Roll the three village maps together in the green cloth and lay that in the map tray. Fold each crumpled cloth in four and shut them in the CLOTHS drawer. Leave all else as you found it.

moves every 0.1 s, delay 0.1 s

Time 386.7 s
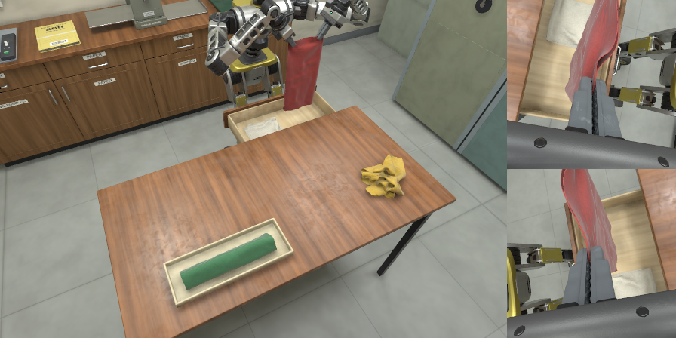C549 R546679581551581531543507410002e465680546 L575679595451585483457493590002e634677650

R498515513502500501500 L498516513503500500500
R498514512502499501500 L498515512503500500500
R498514510502499501500 L498513510
R498512509502500501500 L499512509502501501500
R499509507502500501500 L499509508
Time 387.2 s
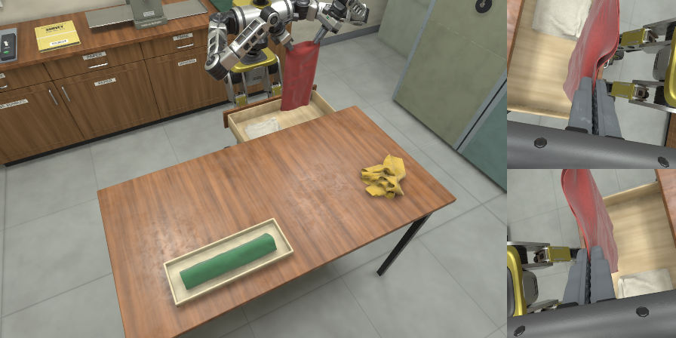C549 R545687588549580534543512411002e464685546 L573687602450586487457488589002e635680658

R499507506 L499507506501500500500
L500504503501500500500
hold
hold
R500500500
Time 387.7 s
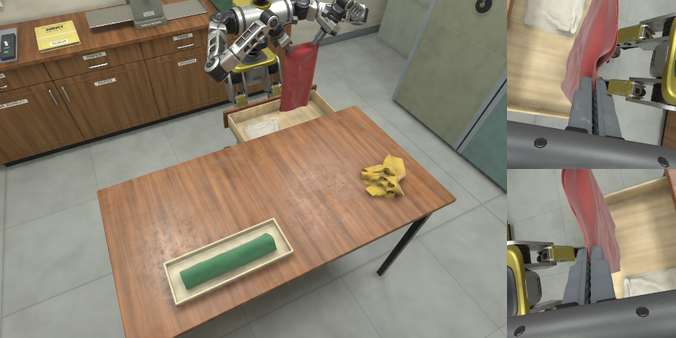C549 R544690591548580535543514411002e464687546 L573690605449586489457486589002e636681661

hold
hold
hold
hold
hold
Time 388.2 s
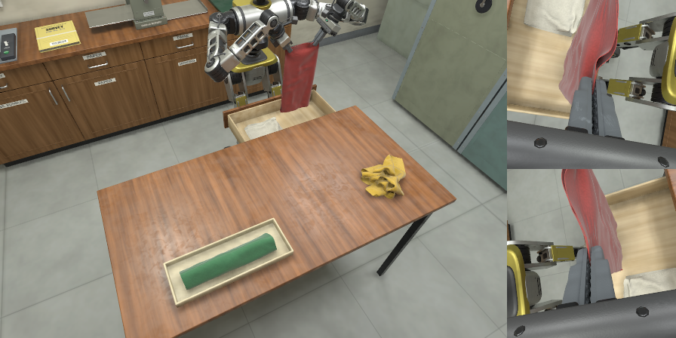C549 R544690591548580535543514411002e464687546 L573690604449586489457486589002e636681661

hold
hold
hold
R498503504501500501500 L498502504
R496506508502500501500 L496505508501500500500
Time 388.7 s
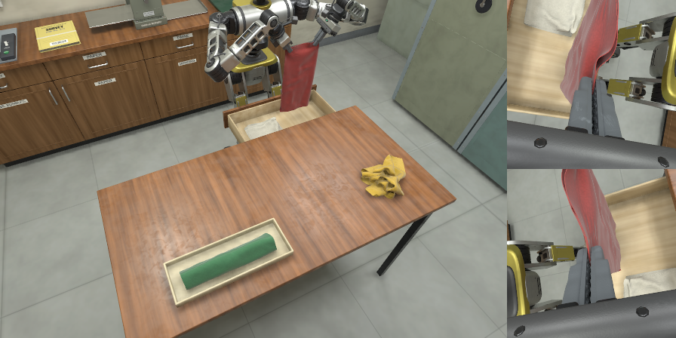C549 R544690591548580535543514411002e464687546 L573691605449586489458486589002e636681661

R495507511 L495507511502500501500
R494508512502500501500 L494508512502500501500
R494510512502500501500 L494509512502500501500
R494511512502500501500 L495511512502500501500
R496512509503500501500 L496512509503500501500
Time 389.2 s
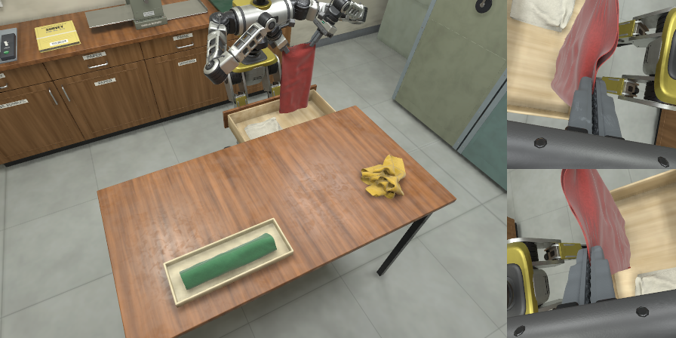C549 R541695597547580538543517411002e463690547 L570695611448585492458482589002e636682666

R497514506 L497514506503500501500
R499518500500500500500 L500518501500500500500
R502521496497500499500 L502521496497500499500
R504518492496500498500 L504519492495500498500
R505514489495500498500 L505515490495500497500
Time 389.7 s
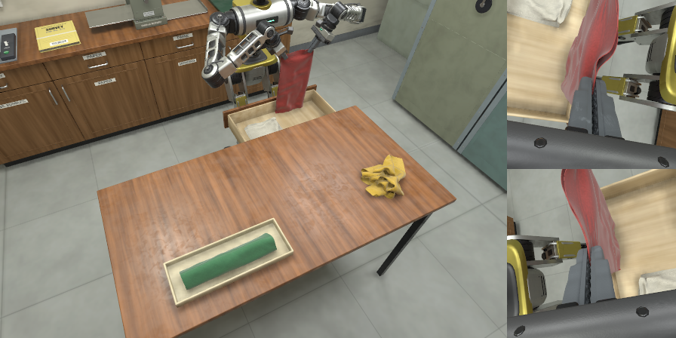C549 R541705598547580538543517411002e460696548 L570705612448585492458483589002e636684671

R506512487494500497500 L506512488494500497500
R507513486493500497500 L507512486493500497500
R507515484492500497500 L508514484493500497500
R508517483492500496500 L509517482492500496500
R509519481492501496500 L509519480491499496500
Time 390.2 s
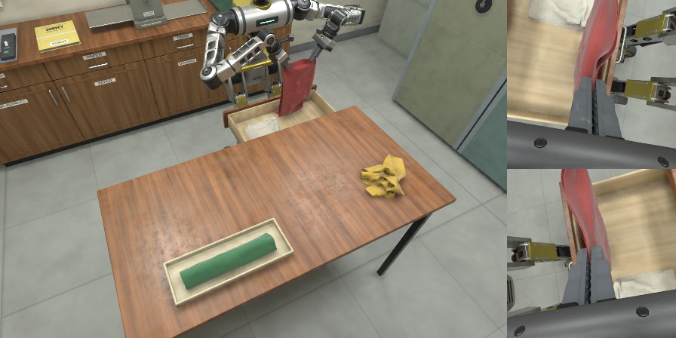C549 R545712590552581528544503410002e457699549 L573712604453586481457496590002e635687672

R510520480492501496500 L509520480491499496500
R510522479492500496500 L510522480492500496500
R510524478491500496500 L511524479492500496500
R510525478491500496500 L511525478491500496500e498507500
R511525478491500496500 L511525478491500495500e499506500
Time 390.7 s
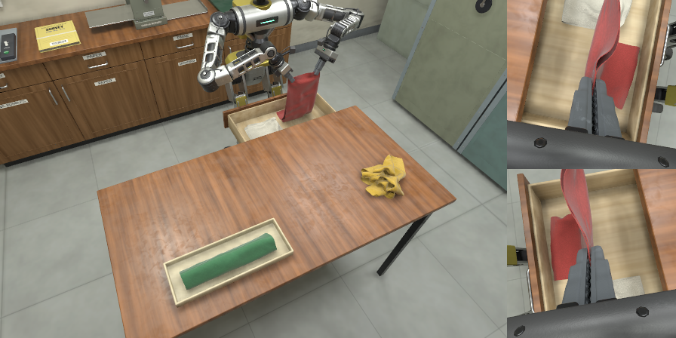C549 R550725579558580515543486411002e453704552 L579725592460586467457514589002e635691673

R511525477492500496500 L511525478492500496500
R510525478492500496500 L511525478492500496500
R510524478492500496500 L510525478492499496500
R510524479493500496500 L510523478492499496500
R510523479493500496500 L511522479493500497500
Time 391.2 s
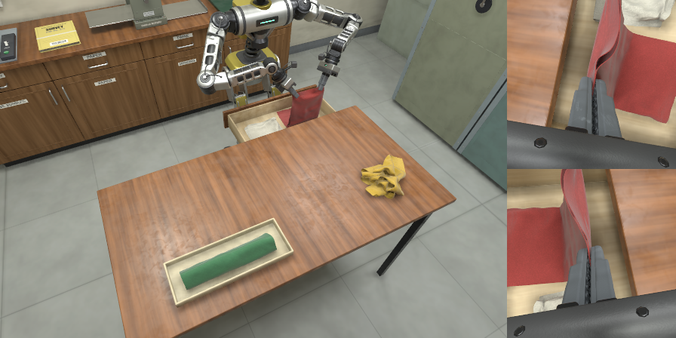C549 R556738566564577503541469414002e451710555 L585739580467582454459531586002e633696671

R510522479493501496500 L511522480493500497500
R508521482494501497500 L508522482494500497500
R506520486495500498500 L507520486496500497500
R505519490 L505519490497500498500
R504518493498500499500 L504518493
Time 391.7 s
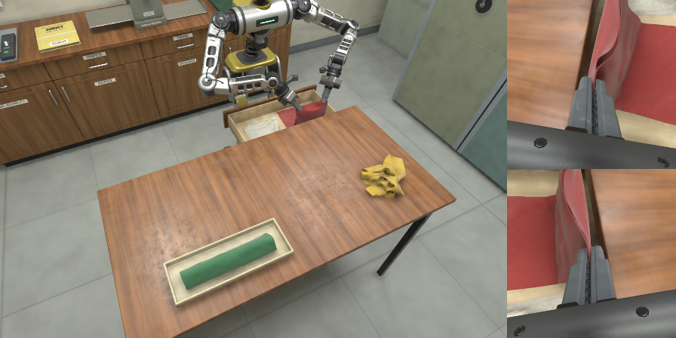C549 R561751557567574495539458418002e451714557 L589751570471579446461542582002e631703668

R502516495 L502516495499499500500
R501512497 L501512497
R501506499 L501506499499500500500
hold
hold
